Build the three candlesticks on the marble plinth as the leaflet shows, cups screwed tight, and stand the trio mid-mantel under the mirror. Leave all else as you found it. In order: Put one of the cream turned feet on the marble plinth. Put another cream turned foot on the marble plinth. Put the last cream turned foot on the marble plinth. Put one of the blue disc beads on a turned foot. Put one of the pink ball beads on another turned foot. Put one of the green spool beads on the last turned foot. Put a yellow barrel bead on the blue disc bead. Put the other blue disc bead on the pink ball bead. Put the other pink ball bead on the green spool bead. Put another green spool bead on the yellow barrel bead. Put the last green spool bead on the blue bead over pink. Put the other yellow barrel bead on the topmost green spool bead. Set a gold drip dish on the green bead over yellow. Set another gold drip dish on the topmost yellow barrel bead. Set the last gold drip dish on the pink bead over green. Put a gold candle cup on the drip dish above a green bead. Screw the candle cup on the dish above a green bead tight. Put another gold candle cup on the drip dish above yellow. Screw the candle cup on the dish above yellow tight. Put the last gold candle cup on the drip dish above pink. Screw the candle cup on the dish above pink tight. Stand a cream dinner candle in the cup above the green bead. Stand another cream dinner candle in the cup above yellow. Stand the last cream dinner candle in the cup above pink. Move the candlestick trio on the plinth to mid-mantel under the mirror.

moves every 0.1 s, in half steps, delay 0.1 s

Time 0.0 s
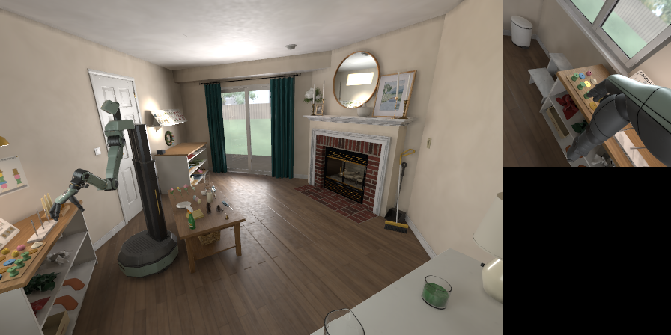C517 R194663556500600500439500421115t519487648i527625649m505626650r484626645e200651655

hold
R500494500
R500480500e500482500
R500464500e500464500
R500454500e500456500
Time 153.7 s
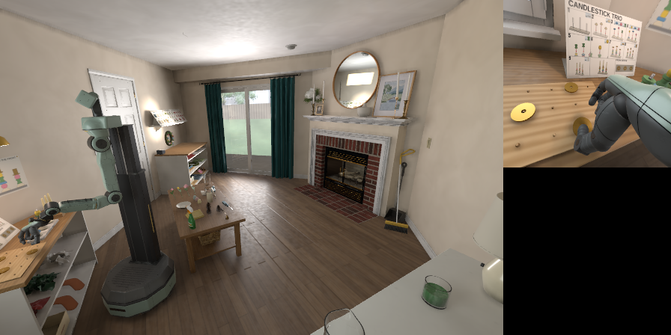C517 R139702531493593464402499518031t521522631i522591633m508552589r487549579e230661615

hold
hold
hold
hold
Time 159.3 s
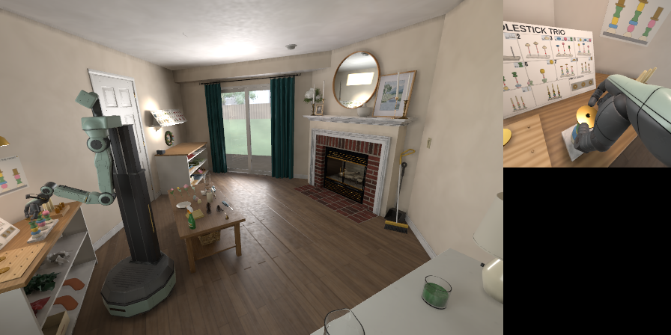C517 R109679572484592465409500541027t522524630i523586631m508554576r486551568e221660611

R500514500
R500516500
R499516502
R499514502t501508498i501493498
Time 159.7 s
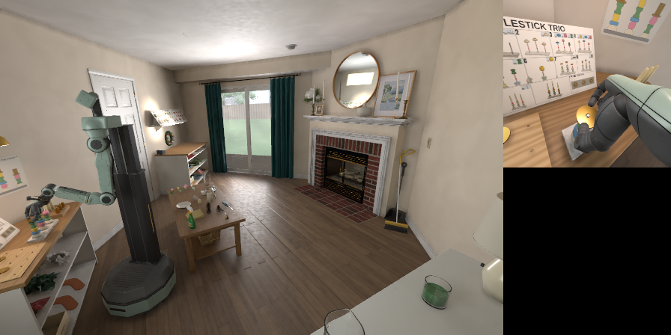C517 R109682572484592465409500541027t522524630i523586631m508554576r486551568e223660611

R502510501t500503499i500497499
Rt500499500i500501500
hold
Rt500498500i500501500
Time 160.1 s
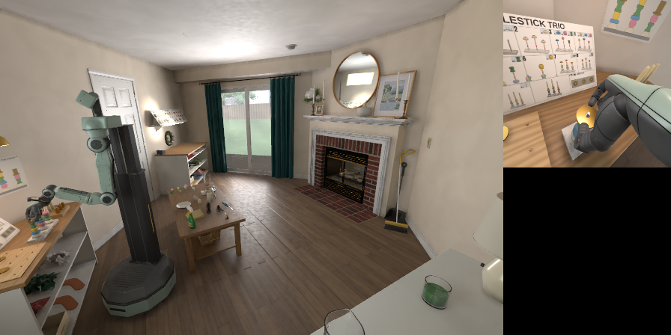C517 R109684572484592465409500541027t523524630i523587631m508554576r486551568e223660612

Ri500503500m500500501r500499501
Rt499497503i499505502m500499506r500498506
Rt499498502m500498509
Rt499499501i499502501m500498509r501499507
Rm500500507r501499506
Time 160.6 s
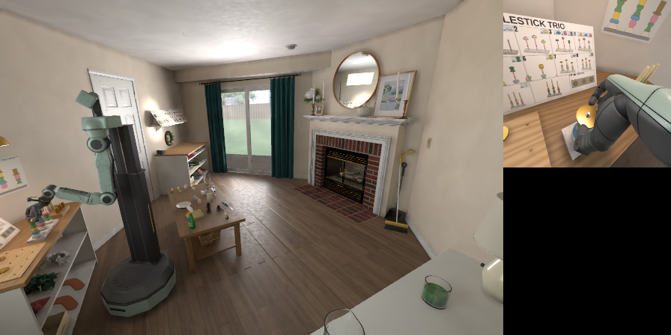C517 R109684572484592465409500541032t522521632i522591633m508553582r486549572e223660612

Rr500499505
Rm500501503
hold
R500498500m500500501r500500501
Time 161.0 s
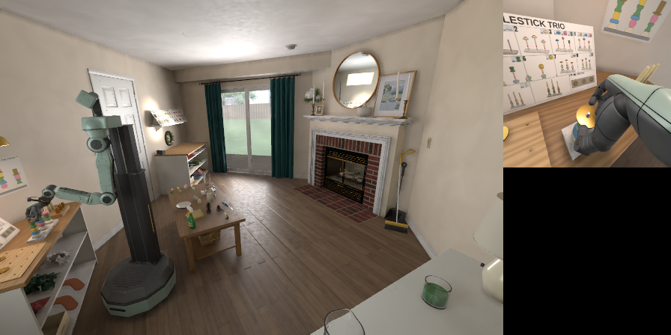C517 R109684572484592465409500541032t521521631i521592633m508553589r486548579e223660612

R500490500
R499482497
R499478486500498500500
R497480469500496500500
